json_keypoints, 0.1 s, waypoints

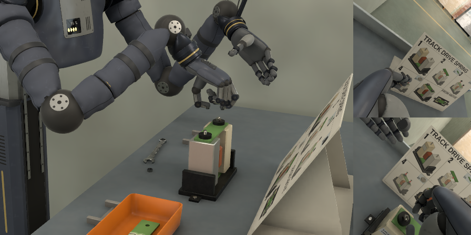R 543 -9 167, 4 2 -100, 94 33 4, 11, tips 17 28 106, 17 66 108, 7 43 74, -10 40 66, -22 39 59. L 578 125 264, 27 -91 -33, -80 -40 44, 96, tips 15 12 123, 21 -106 124, 4 -106 125, -13 -107 122, -28 -104 102. Base. Camera 1103 -1195 585, -46 83 -32, 87 50 3
{"right": {"points": [539.0, -10.9, 287.1, 528.4, -14.2, 166.6, 558.1, -3.9, 167.8], "thumb": [17.4, 28.2, 106.1], "index": [17.3, 66.0, 107.8], "middle": [6.5, 43.2, 74.3], "ring": [-9.7, 40.2, 66.0], "little": [-21.7, 39.3, 59.4]}, "left": {"points": [545.1, 234.1, 303.0, 530.9, 102.3, 289.2, 624.2, 148.6, 238.3], "thumb": [15.0, 12.0, 123.1], "index": [21.1, -105.6, 124.2], "middle": [4.0, -106.2, 125.3], "ring": [-12.6, -106.9, 121.5], "little": [-28.2, -104.4, 102.2]}, "base": [0.0, 0.0, 0.000]}

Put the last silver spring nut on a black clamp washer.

{"right": {"points": [470.8, -47.9, 275.1, 476.8, -43.8, 154.3, 505.6, -34.0, 160.1], "thumb": [17.6, 29.2, 106.0], "index": [17.0, 66.0, 107.7], "middle": [6.5, 43.2, 74.4], "ring": [-9.8, 40.9, 64.5], "little": [-21.6, 39.3, 59.4]}, "left": {"points": [544.6, 233.0, 303.6, 530.4, 101.2, 289.7, 623.8, 147.6, 238.9]}, "base": [0.0, 0.0, 0.001]}
